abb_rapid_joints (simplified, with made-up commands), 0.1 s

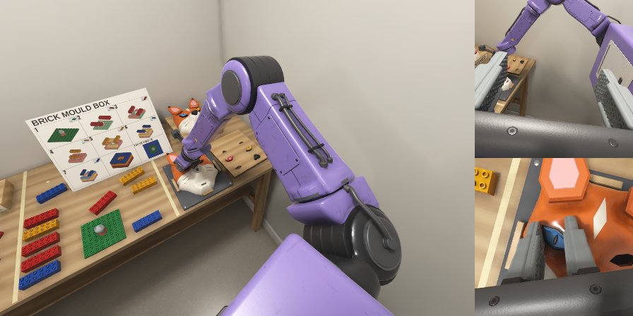R joints 121 13 5 90 73 -3 84, 632 -265 77, 52 12 -85, 23 -97 1, 24. L joints 146 106 64 121 142 90 -84, 325 260 509, 0 -100 -7, -100 0 -2, 94. Torso joints 806. Base. Head -45 48. Camera 100 -53 701, 48 -47 -74, -70 -71 0
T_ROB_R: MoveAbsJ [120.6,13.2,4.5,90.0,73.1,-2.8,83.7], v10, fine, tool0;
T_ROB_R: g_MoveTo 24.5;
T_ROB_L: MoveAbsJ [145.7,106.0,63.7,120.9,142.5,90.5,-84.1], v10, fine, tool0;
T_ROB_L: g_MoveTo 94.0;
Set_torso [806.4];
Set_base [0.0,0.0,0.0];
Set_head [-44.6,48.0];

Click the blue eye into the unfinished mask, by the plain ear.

T_ROB_R: MoveAbsJ [118.7,10.7,2.6,88.2,74.3,-5.5,86.4], v100, fine, tool0;
T_ROB_R: g_MoveTo 0.1;
T_ROB_L: MoveAbsJ [145.6,104.9,63.2,120.2,143.0,89.9,-84.4], v50, fine, tool0;
Set_torso [805.2];
